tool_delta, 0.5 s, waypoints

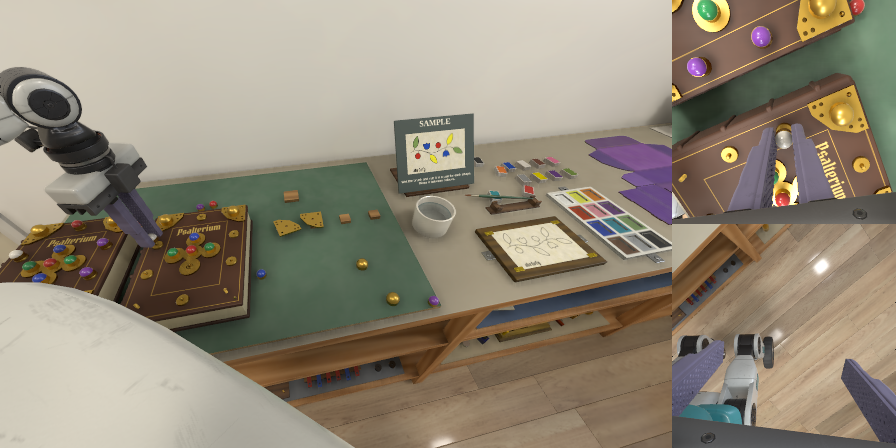R 385 182 -7, 0 100 0, 80 0 -60, 128. L -369 379 333, 0 100 0, 6 0 100, 18. Base. Head 27 46. Camera 477, 0 72 69, 100 0 0

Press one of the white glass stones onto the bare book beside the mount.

R500500500500500498500 L500500510500500499482 B500500500
